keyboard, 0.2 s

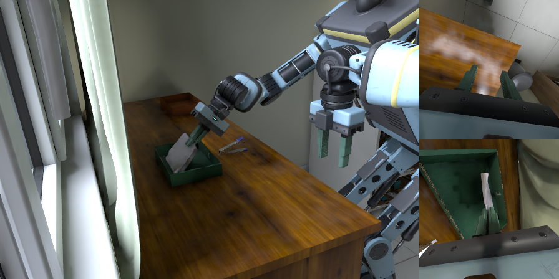R -85 422 994, -67 70 -24, -66 -71 -24, 2. L 256 355 714, 0 100 0, 47 0 -88, 50. Base. Camera 492, -2 38 92, 100 6 0

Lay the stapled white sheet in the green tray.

R> d7 f18 w3 i1 l3 z18
